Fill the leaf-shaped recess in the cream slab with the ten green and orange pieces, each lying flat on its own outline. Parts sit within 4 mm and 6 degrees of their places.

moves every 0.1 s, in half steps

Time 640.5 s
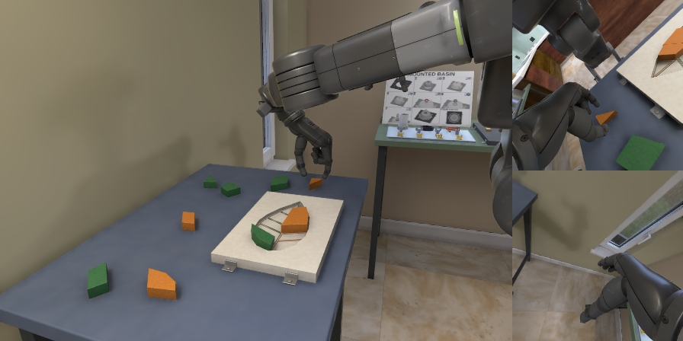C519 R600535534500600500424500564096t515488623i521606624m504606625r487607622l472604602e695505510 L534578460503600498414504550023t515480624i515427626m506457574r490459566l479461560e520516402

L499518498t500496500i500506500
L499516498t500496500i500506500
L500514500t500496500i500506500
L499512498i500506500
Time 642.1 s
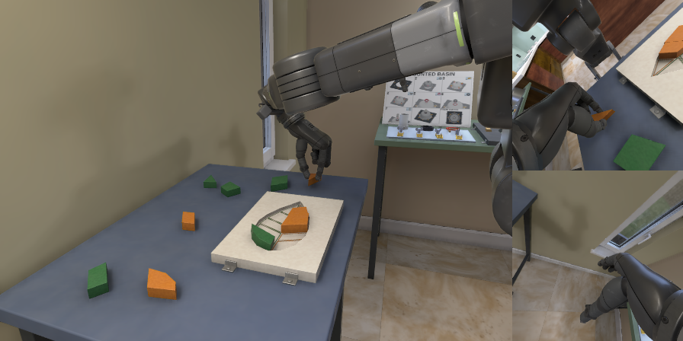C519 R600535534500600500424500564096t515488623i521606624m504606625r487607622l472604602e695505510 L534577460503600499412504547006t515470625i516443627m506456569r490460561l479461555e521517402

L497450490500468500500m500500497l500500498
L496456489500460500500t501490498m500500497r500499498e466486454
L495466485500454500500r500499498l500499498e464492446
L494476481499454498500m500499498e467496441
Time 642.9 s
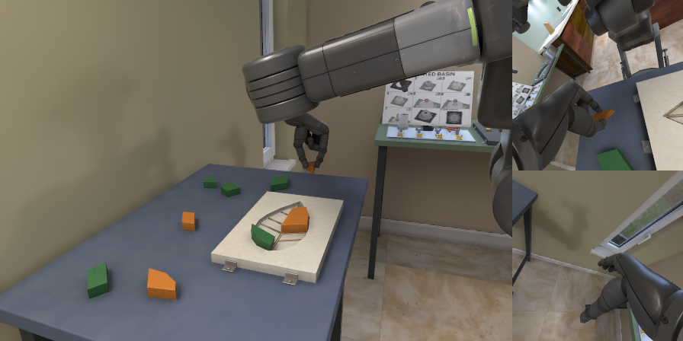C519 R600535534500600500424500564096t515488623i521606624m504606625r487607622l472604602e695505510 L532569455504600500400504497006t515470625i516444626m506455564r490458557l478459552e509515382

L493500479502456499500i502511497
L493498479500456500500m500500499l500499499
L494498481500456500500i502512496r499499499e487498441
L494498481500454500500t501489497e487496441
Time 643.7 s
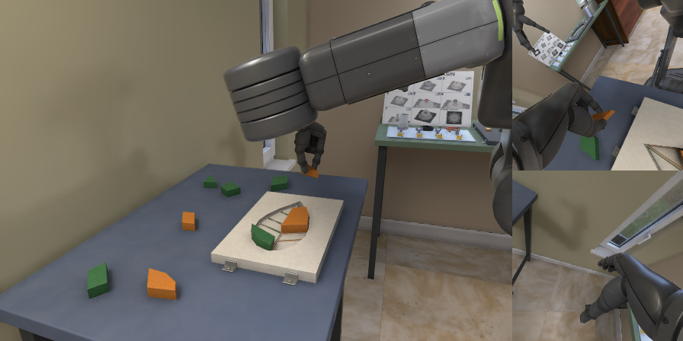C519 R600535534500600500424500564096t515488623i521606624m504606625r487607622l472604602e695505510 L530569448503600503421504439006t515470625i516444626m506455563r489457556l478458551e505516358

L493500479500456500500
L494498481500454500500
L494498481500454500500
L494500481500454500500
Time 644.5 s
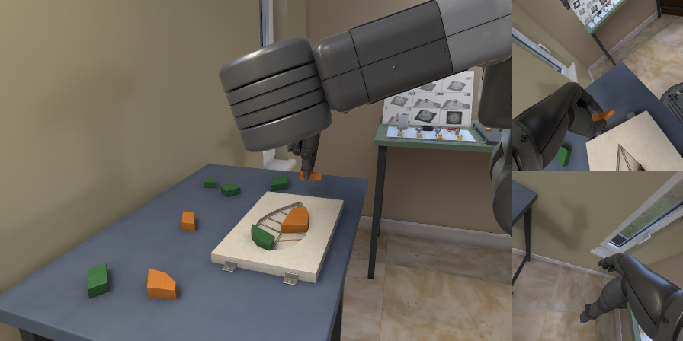C519 R600535534500600500424500564096t515488623i521606624m504606625r487607622l472604602e695505510 L528569441501600504465504407006t515470625i516444626m506455563r489457556l478458551e505514341

L492500482500456500500e505500469
L492498482500456500500t502488497e508508472
L493498479500454500500e511514475
L493498479500454500500
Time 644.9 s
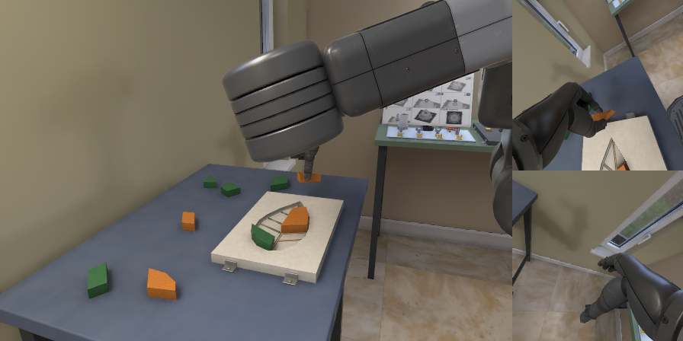C519 R600535534500600500424500564096t515488623i521606624m504606625r487607622l472604602e695505510 L527569438499600504493504400006t515470625i516444626m506455563r489457556l478458551e507515336

L494500481500454500500
L492500482500454500500
L492498482500454500500
L492498482500454500500
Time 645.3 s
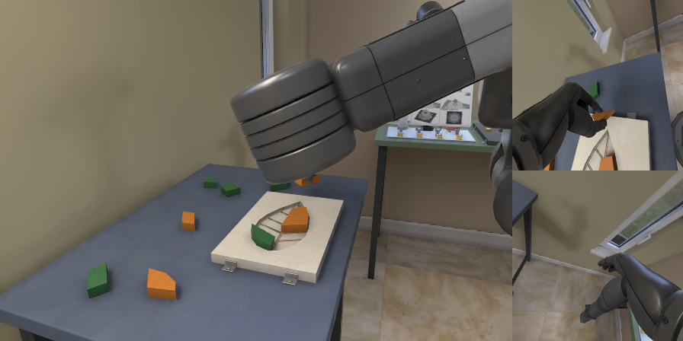C519 R600535534500600500424500564096t515488623i521606624m504606625r487607622l472604602e695505510 L526569434498600504526504403006t515470625i516444626m506455563r489457556l478458551e509519333

L492498482500454500500
L494500481500454500500
L494500481500454500500
L494500481500454500500
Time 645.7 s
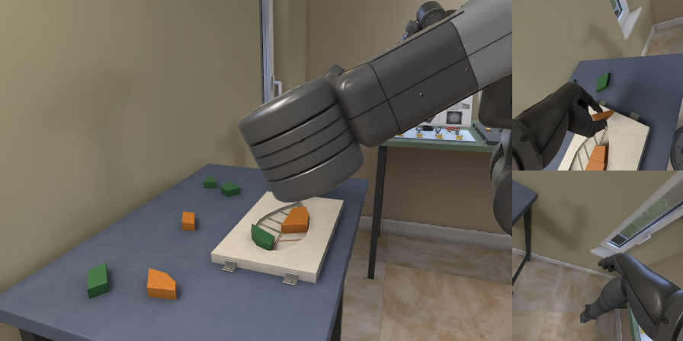C519 R600535534500600500424500564096t515488623i521606624m504606625r487607622l472604602e695505510 L525569430497600503553504415006t515470625i516444626m506455563r489457556l478458551e511524333

L494500481500456500500e503518516
L492498482500454500500
L492500482500454500500
L492500482500454500500
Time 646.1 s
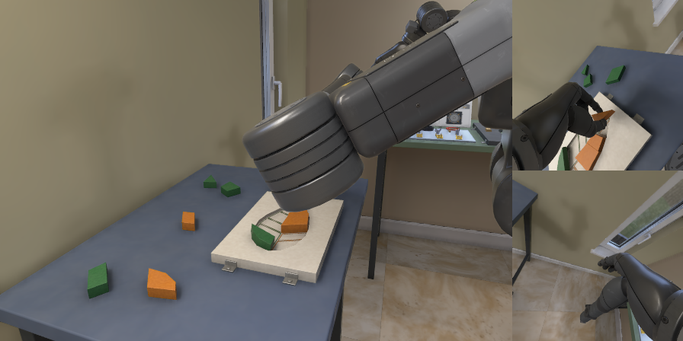C519 R600535534500600500424500564096t515488623i521606624m504606625r487607622l472604602e695505510 L523569427496600503576504435006t515470625i516444626m506455563r489457556l478458551e511527336

L492500482500456500500
L494500481500456500500
L494500481500454500500
L494502481500454500500e506520532
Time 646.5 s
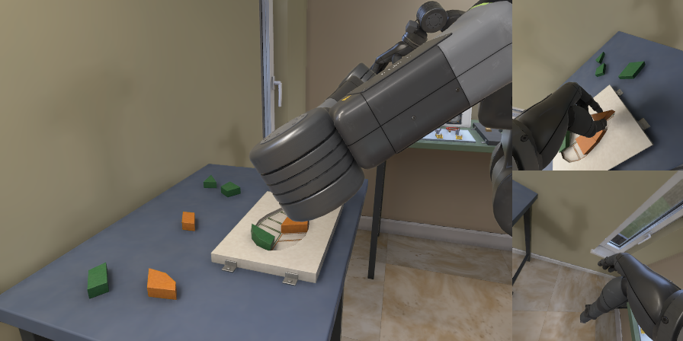C519 R600535534500600500424500564096t515488623i521606624m504606625r487607622l472604602e695505510 L522569424496600502591504460006t515470625i516444626m506455563r489457556l478458551e513532341

L492510482500454500500
L493516485498456501500
L494520489497462499500
L496518493500470500500
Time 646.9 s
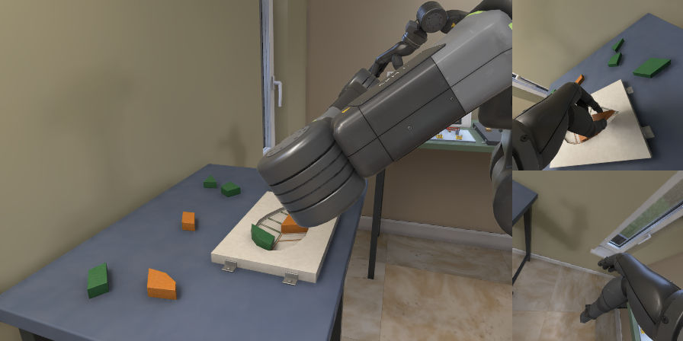C519 R600535534500600500424500564096t515488623i521606624m504606625r487607622l472604602e695505510 L521572421496600500599504485006t515470625i516444626m506455563r489457556l478458551e515537346

L496510495500484500500
L499504496
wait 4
L498500501
hold
hold
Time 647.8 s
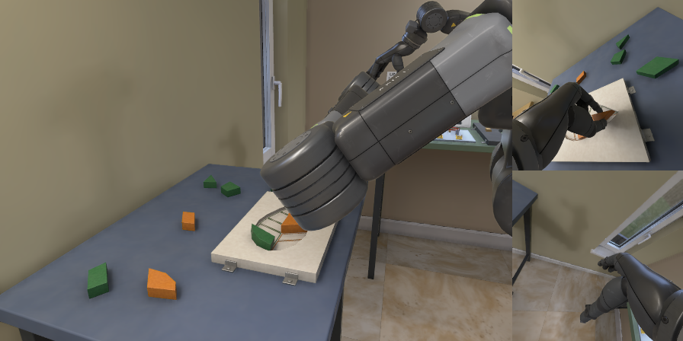C519 R600535534500600500424500564096t515488623i521606624m504606625r487607622l472604602e695505510 L521573421496600500599504490006t515470625i516444626m506455563r489457556l478458551e516539347

L497500499
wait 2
L497502499500498500500
L495504497501496497500t502487496i501511496
L493508498
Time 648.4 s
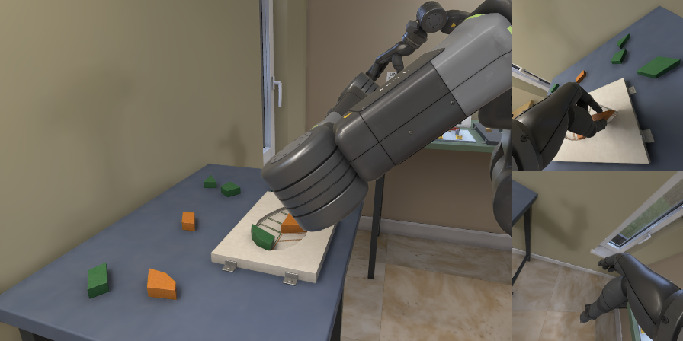C519 R600535534500600500424500564096t515488623i521606624m504606625r487607622l472604602e695505510 L521574421496600500600504491006t515470625i516444626m506455563r489457556l478458551e516539347

L491508499503496497500
L493510498501496497500
L496510499
L497512499
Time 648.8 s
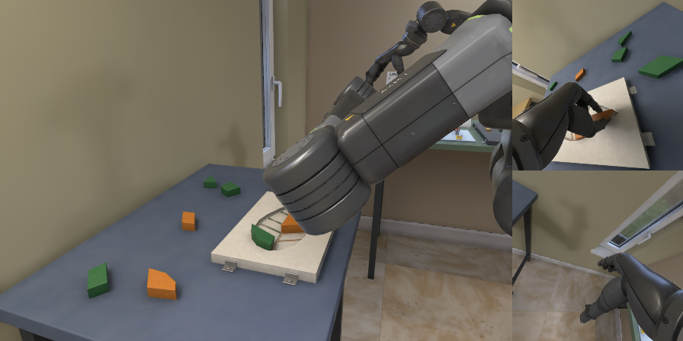C519 R600535534500600500424500564096t515488623i521606624m504606625r487607622l472604602e695505510 L520576421498600501600502493005t516470624i516443626m506455563r489457556l478458551e517540346

L499512498
L499512498
L499510498
L497510499
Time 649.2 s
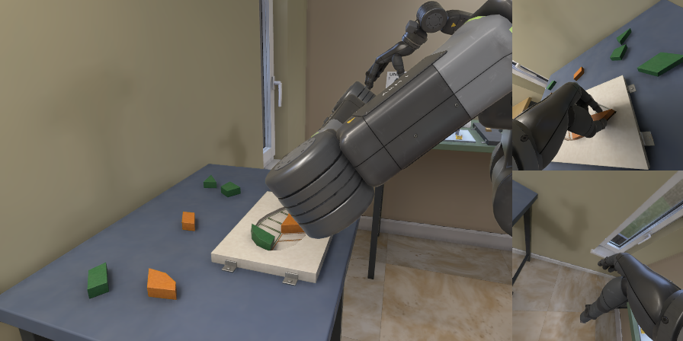C519 R600535534500600500424500564096t515488623i521606624m504606625r487607622l472604602e695505510 L520578421498600501600502493005t516470624i516443626m506455563r489457556l478458551e517540346

L500510500
L499510498
hold
hold
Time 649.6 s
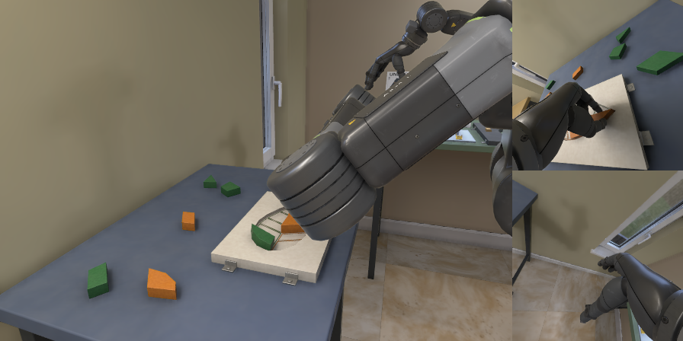C519 R600535534500600500424500564096t515488623i521606624m504606625r487607622l472604602e695505510 L520579421498600501600502493005t516469624i516443626m506455563r489457556l478458551e518541346

L497500499
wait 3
Lt501490498i502511497
Lt501496499i501505499
Lt500501500i500499500
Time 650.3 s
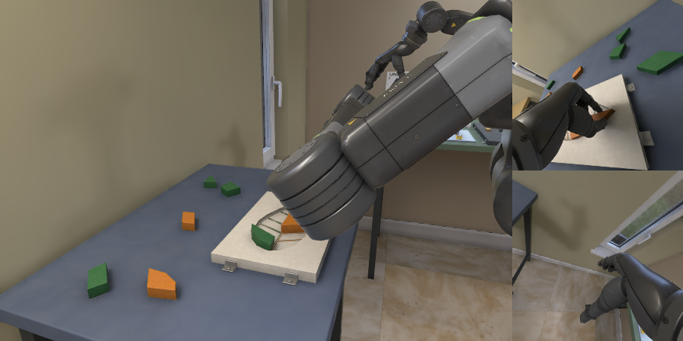C519 R600535534500600500424500564096t515488623i521606624m504606625r487607622l472604602e695505510 L520579421498600501600502493006t516470624i516443627m506455562r489457556l478458551e518541346

hold
Lt500502500i500499499
Lt500503500i500498499
Lt500505500i499495499m500500501
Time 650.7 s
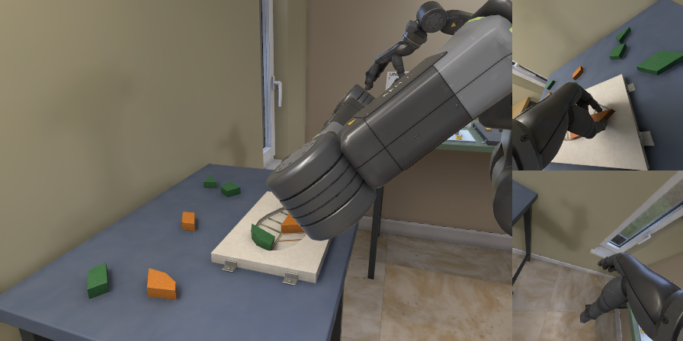C519 R600535534500600500424500564096t515488623i521606624m504606625r487607622l472604602e695505510 L520579421498600501600502493009t516472624i516440626m506455562r489457556l478458551e518541346

Lt500512500i499486499m500500502r500500503l500500503
Lt499519500i499484500m500501507r500502506l501502505
Lt500522499i500485500m500501505r501504505l501503506
Lt499519499i500492500m500501508r500502505l501502503
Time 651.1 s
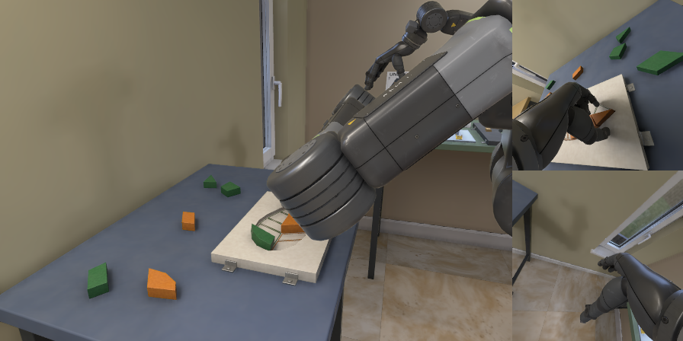C519 R600535534500600500424500564096t515488623i521606624m504606625r487607622l472604602e695505510 L520579421498600501600502493036t515491624i515423626m506456568r490460562l478460556e518541346

Lt500513499m500500506r500500502l500500502
Lt500498500r500500502l500500502
Lt500490501r500500502
Lt500488501r500500502l501501502
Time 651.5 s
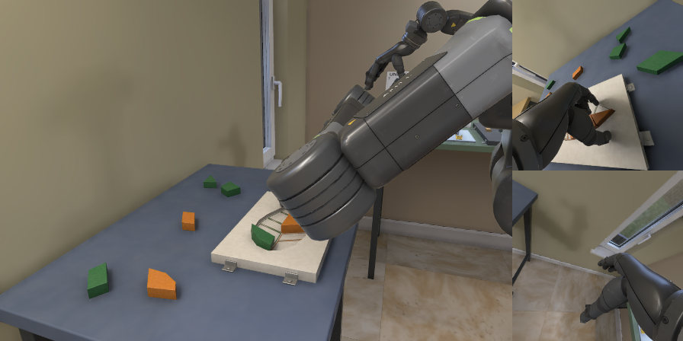C519 R600535534500600500424500564096t515488623i521606624m504606625r487607622l472604602e695505510 L520579421498600501600502493039t515492624i515421625m506456574r490460564l478461558e518541346

Lt500490501r500500502
Lt500492500
Lt500493500
hold
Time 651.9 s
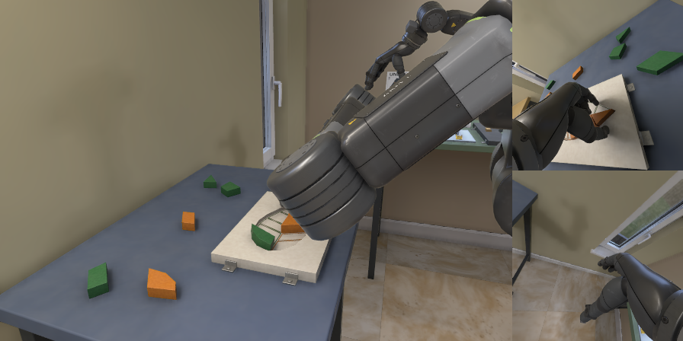C519 R600535534500600500424500564096t515488623i521606624m504606625r487607622l472604602e695505510 L520579421498600501600502493030t515484624i515421625m506456574r490460566l479461559e518541346

hold
L497500499
L497490499
L497478499
L494470494502496499500t500501500
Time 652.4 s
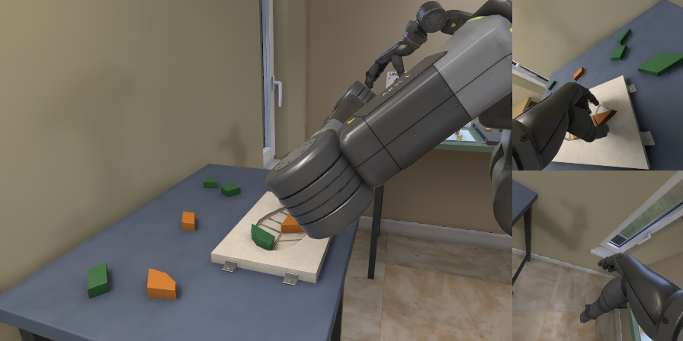C519 R600535534500600500424500564096t515488623i521606624m504606625r487607622l472604602e695505510 L520577421498600501600502494028t515482624i515421625m506456574r490460566l479461559e517540346

L488468487502492499500t500503500
L469476468500486500500
L451488451498482501500
L429498430498480501500e496470428
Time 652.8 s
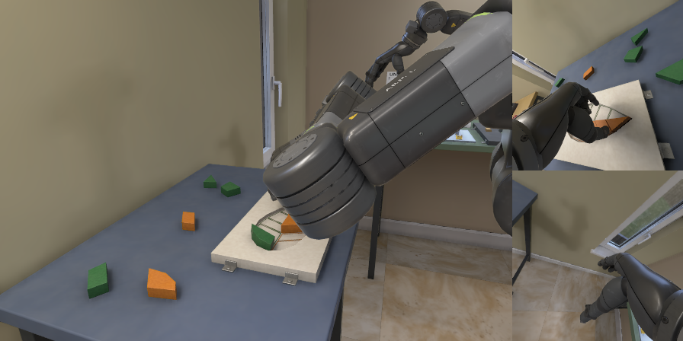C519 R600535534500600500424500564096t515488623i521606624m504606625r487607622l472604602e695505510 L514573415498600501600502503031t515485624i515421625m506456574r490460566l479461559e517538342

L417500417500480500500e499460410
L408498410500480500500e501452403
L409500407500480500500e508454407
L409500407500480500500e512454414
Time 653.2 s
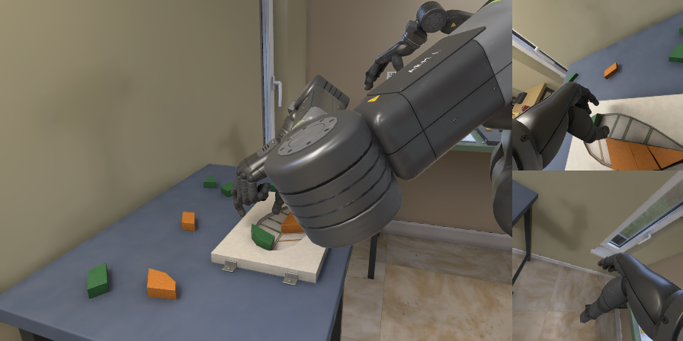C519 R600535534500600500423500564096t515488623i521606624m504606625r487607622l472604602e695505510 L500573400498600500599502514031t515485624i515421625m506456574r490460566l479461559e517530325

L407500406500480500500e517452421
L407498408500480500500e517454429
L407498408499480503500e518456439
L407500408499480503500e517460448
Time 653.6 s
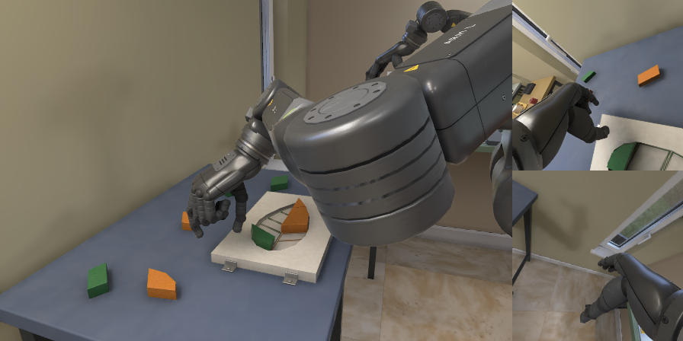C519 R600535534500600500424500564096t515488623i521606624m504606625r487607622l472604602e695505510 L483573383498600500596502527031t515485624i515421625m506456574r490460566l479461559e520522311

L409502407500480500500e516462457
L416510416500480500500
L426516427500480500500
L445520446498482501500
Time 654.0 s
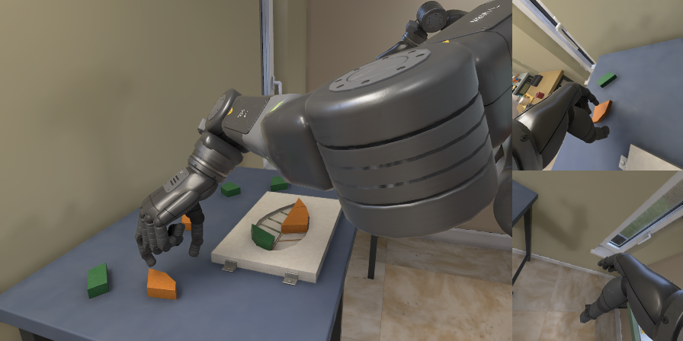C519 R600535533500600500424500564096t515488623i521606624m504606625r487607622l472604602e695505510 L465575366498600499591502541031t515485624i515421625m506456574r490460566l479461559e523516305

L461518462498486501500
L479512480500492500500
L491504490501496502500
hold
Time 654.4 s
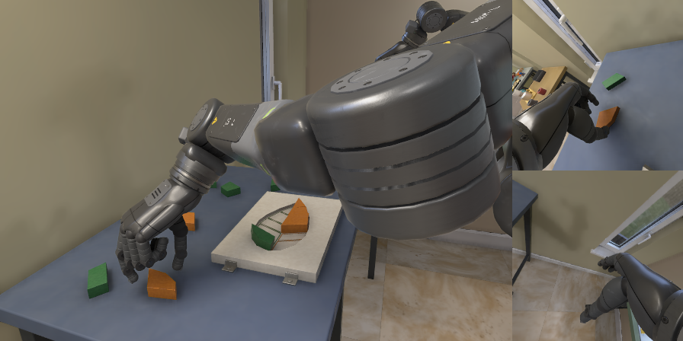C519 R600535534500600500424500564096t515488623i521606624m504606625r487607622l472604602e695505510 L462577362498600499589502545031t515485624i515421625m506456574r490460566l479461559e523517305

hold
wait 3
L499500503
hold
hold
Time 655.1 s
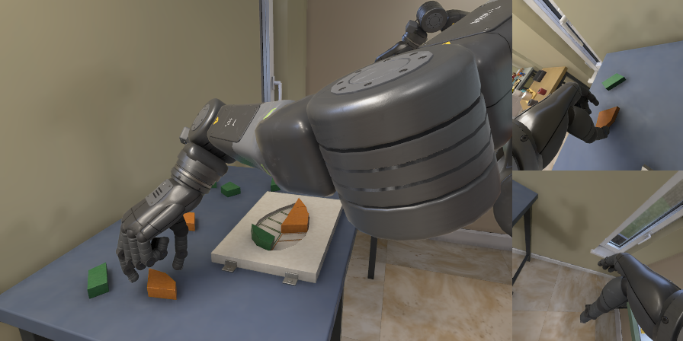C519 R600535534500600500424500564096t515488623i521606624m504606625r487607622l472604602e695505510 L462577362497600499589503545031t515485624i515421625m506456574r490460566l479461559e523517305

L500500500
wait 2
L500510500499500498500t500495500i500505500
L501522502
L501528502t500495500i500505500
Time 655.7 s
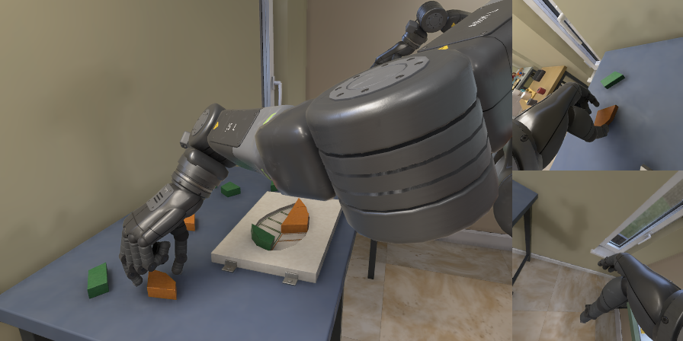C519 R600535533500600500424500564096t515488623i521606624m504606625r487607622l472604602e695505510 L462580362498600499589502545025t515481625i515425625m506456574r490460566l479461559e523518305

L499522503t500495500i500505500
L498512501t500496500i500505500
Lt500496500i500505500
Lt500496500i500505500
L500500500t500495500i500506500
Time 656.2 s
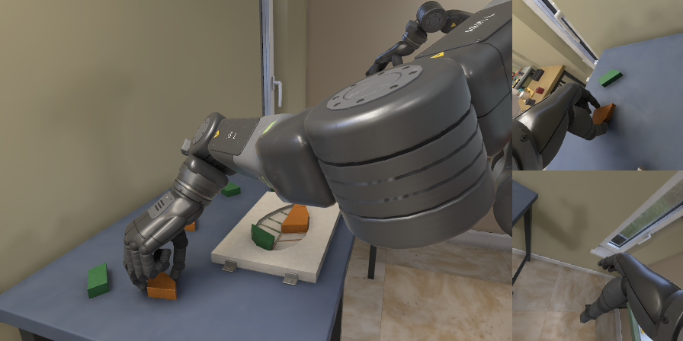C519 R600535534500600500424500564096t515488623i521606624m504606625r487607622l472604602e695505510 L462582362498600499589502545018t515476625i515431626m506456574r490460566l479461559e523519306

Lt500498499i500503499
L500498500t500494498i501507498m500500498r500500498l500499498
L499492498499500498500t500493498i501507498m500500497r500500497l501500497
L500480500t501491498i501508498
L501464502500510500500m500500497r500500497l501500497
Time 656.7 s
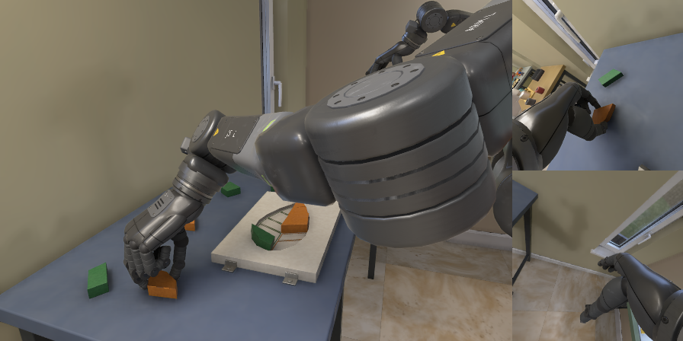C519 R600535533500600500424500564096t515488623i521606624m504606625r487607622l472604602e695505510 L462581362498600499589502545017t515476624i515432625m506456572r490460564l479461557e523518306

L506452504500520500500m500500497r500500497
L516448510500532500500t501491498i501508498m500500497l500500498
L528454514500538500500t501490498i501509498m500500497r500500497l500500498
L538466519500542500500t501489498i501510498m500500497l500500498
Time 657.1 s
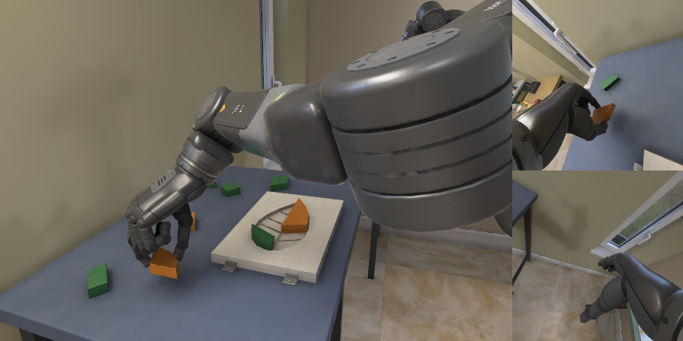C519 R600535533500600500424500564096t515488623i521606624m504606625r487607622l472604602e695505510 L465572364498600499596502529016t515476624i515432625m507456568r490460560l479461554e525513301

L543478522500544500500m500500497r500499497l500499498
L546488525500544500500m500500497l500499498
L548494525500544500500t500490498m500500497
L548498525499544498500m500499498r500499499l500499499
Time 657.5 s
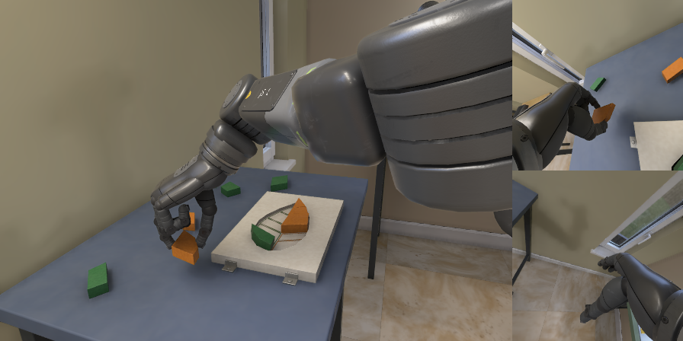C519 R600535533500600500424500564096t515488623i521606624m504606625r487607622l472604602e695505510 L473569368497600499600503501016t515475624i515432625m507456564r490459558l479460552e528508296

L548500525499544498500
L546500525502544499500
L548500525502544499500t501490498r499499499l500499499
L547500523502544499500
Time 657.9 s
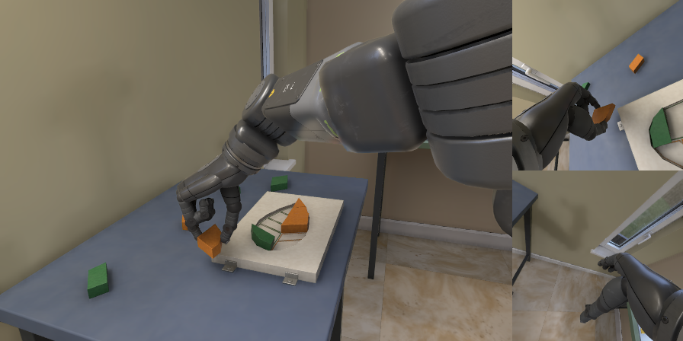C519 R600535533500600500424500564096t515488623i521606624m504606625r487607622l472604602e695505510 L482569372497600500596503473017t515475624i515432625m507455563r490458557l478459551e532504292

L547500523499544498500
L548500525499544498500
L546498525500544500500
L546498527500544500500
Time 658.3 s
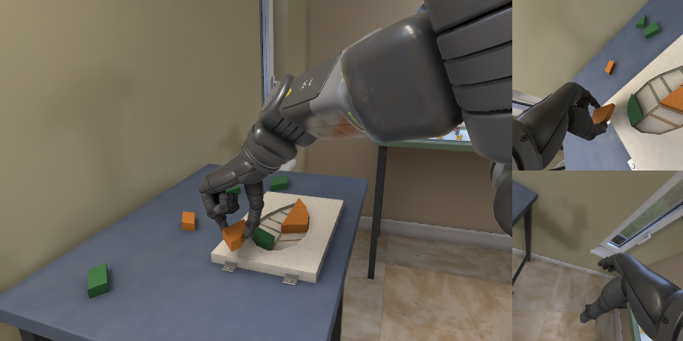C519 R600535533500600500424500564096t515488623i521606624m504606625r487607622l472604602e695505510 L492569377498600501585502447017t515475624i515432625m507455563r490458556l478458551e534501290

L546498525500544500500
L546500525499544498500
L545500523501544497500
L546500525502544499500
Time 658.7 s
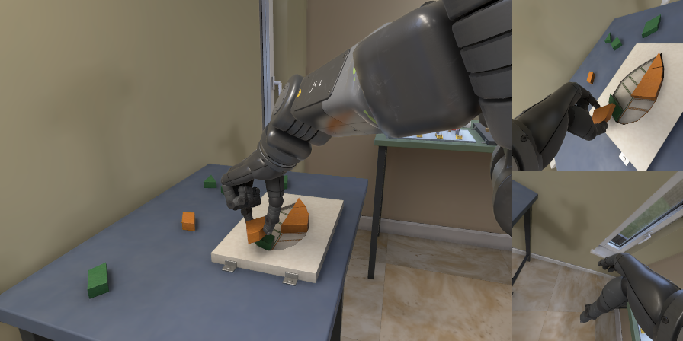C519 R600535533500600500424500564096t515488623i521606624m504606625r487607622l472604602e695505510 L501569381498600501566502425017t515475624i515432625m507455563r490458556l478458551e535499289

L546502525500544500500
L543510522500544500500
L535518518499544498500
L525520513500536500500
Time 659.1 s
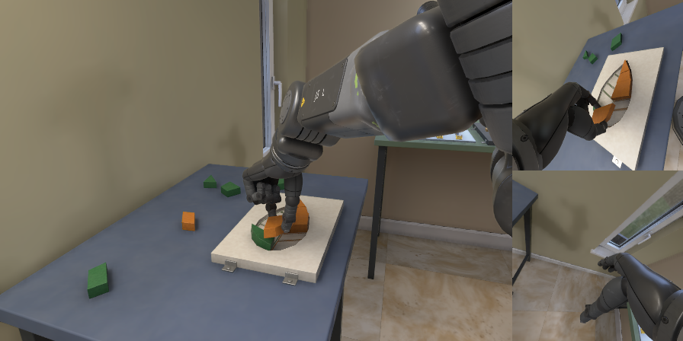C519 R600535533500600500424500564096t515488623i521606624m504606625r487607622l472604602e695505510 L509571386498600502542502409017t515475624i515432625m507455563r490458556l478458551e534500289

L516518512500528500500
L508510506500516500500
hold
hold
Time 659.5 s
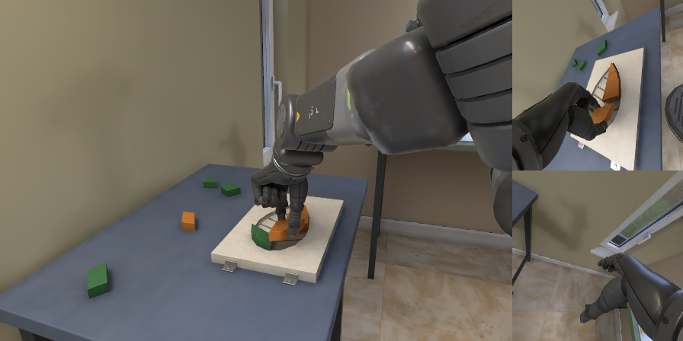C519 R600535533500600500424500564096t515488623i521606624m504606625r487607622l472604602e695505510 L511573387499600502530502405017t515475624i515432625m507455563r490458556l478458551e533502290

hold
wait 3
L496498499
hold
hold
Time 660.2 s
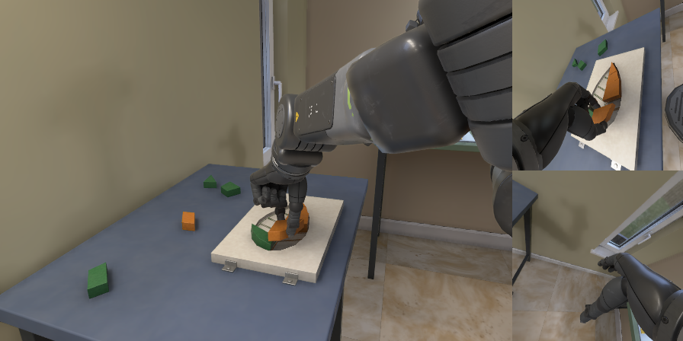C519 R600535533500600500424500564096t515488623i521606624m504606625r487607622l472604602e695505510 L511573387499600502530502405017t515475624i515432625m507455563r490458556l478458551e534502290

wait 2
L499502503500502500500
L499506503
L501508502
L500508500
